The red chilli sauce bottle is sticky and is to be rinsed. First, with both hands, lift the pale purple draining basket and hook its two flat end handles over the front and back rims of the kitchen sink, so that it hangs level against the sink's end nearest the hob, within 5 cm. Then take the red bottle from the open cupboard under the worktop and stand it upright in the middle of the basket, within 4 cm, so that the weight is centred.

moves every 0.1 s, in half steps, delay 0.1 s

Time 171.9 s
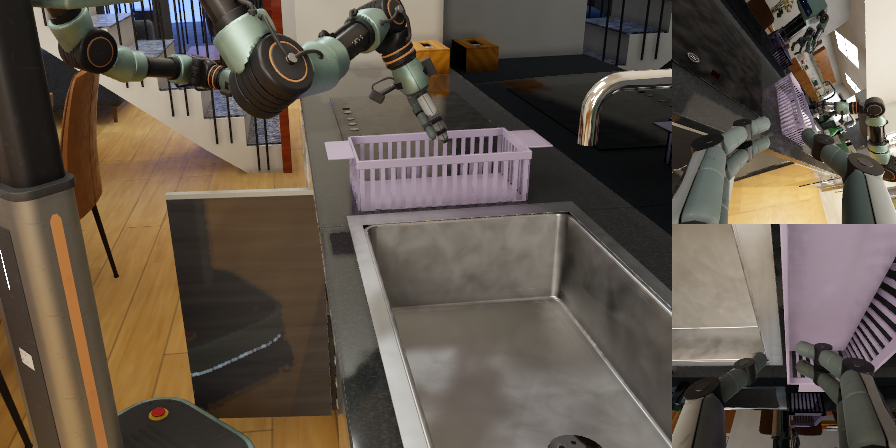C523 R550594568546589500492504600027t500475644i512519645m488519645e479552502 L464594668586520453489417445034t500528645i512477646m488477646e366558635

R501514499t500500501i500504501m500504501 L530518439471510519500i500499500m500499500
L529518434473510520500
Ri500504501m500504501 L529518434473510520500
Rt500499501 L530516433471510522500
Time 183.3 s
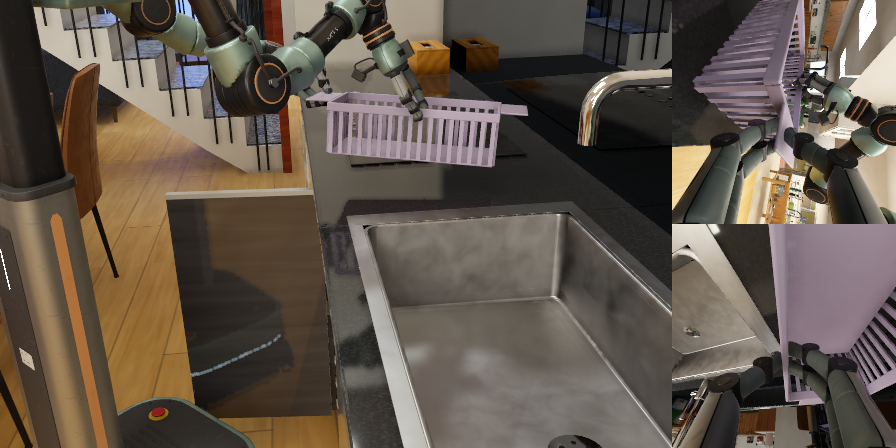C523 R541587584545588486522505597000t500492645i512509646m488509646e468561533 L496585628558521421513402483000t500507645i512491646m488493646e402539633

hold
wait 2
L493496498
hold
L493496498
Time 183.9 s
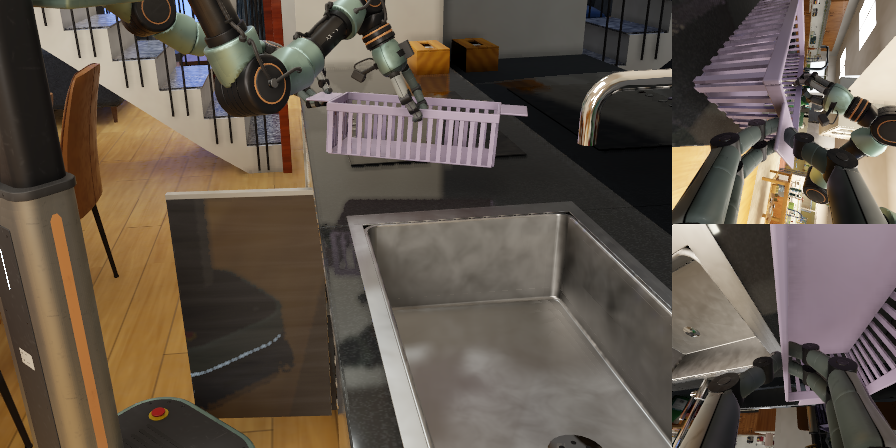C523 R541587584545588486522505597000t500492645i512509646m488509646e468561533 L496585628558521422513402483000t500507645i512491646m488493646e402540632

hold
hold
R493498496501502499500 L492498497
R486502491 L486502494501502499500
R474508481500504500500 L478508491501506499500
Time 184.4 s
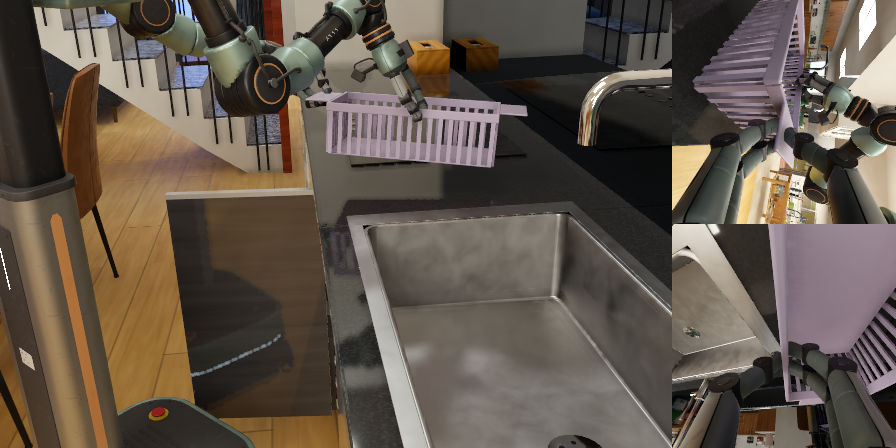C523 R541587584545588486522505597000t500492645i512509646m488509646e468561533 L496585628558521422513402483000t500507645i512491646m488493646e401540632

R462512475500508500500 L472512488501508499500
R453518470499510499500 L466518485500510500500
R448522469499510499500 L462522483500510500500
R447526467500510500500 L459524483500510500500
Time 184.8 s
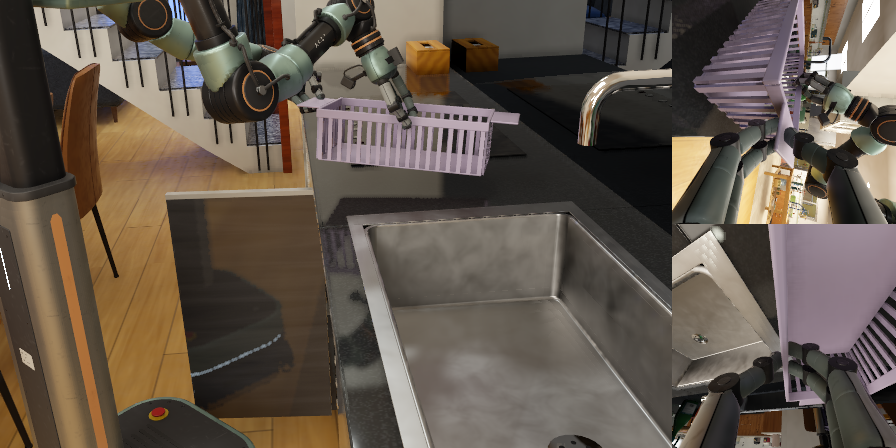C523 R534590579544588484526505596000t500492645i512509646m488509646e462563529 L491588626554521419512402482000t500507645i512491646m488493646e400542631

R450526470500510500500i500482491m500482491 L461526482500508497500
R451528472500508500500 L462526483501508499500
R454528475500506500500 L464528485500508500500t500480489i500520490m500515493
R460526478500506500500 L465526486500506500500
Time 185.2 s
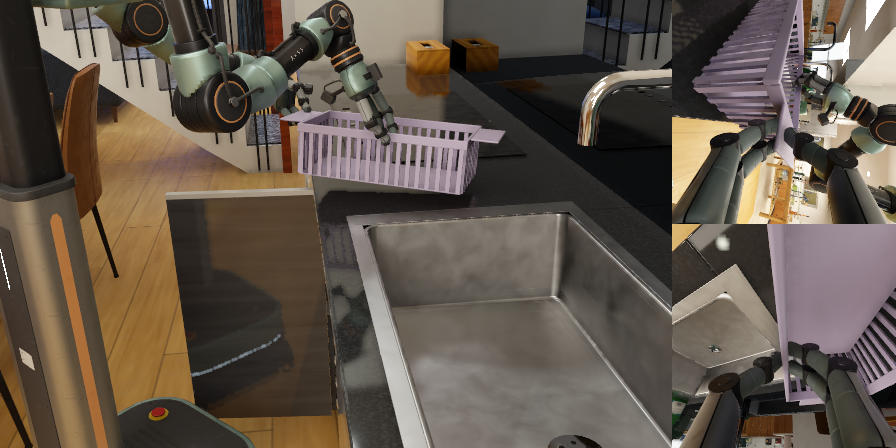C523 R524596573543588481533505594000t500492645i512509646m488509646e451565523 L484594622550521416510402482000t500507645i512491646m488493646e397545630

R462524481 L468526486500504500500
R465524481499504499500 L469524488500504500500
R468522484 L473522489
R475518488 L475518491500502500500
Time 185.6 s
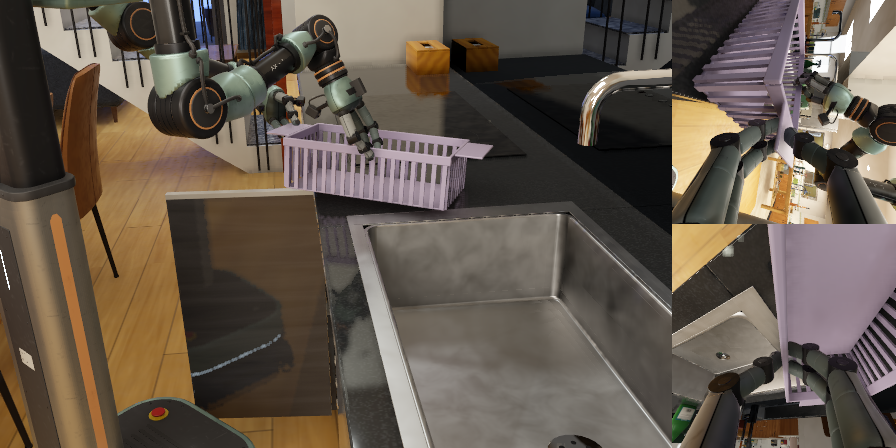C523 R516602568542588479536505593000t500492645i512509646m488509646e443566520 L478600619546520414510402482000t500507645i512491646m488493646e395546629

R479514490499502501500 L479514492500502500500
R487506493 L487508495
R493504496 L493504498t500485492i500514493m500512494
Lt500495498i500505498m500504498
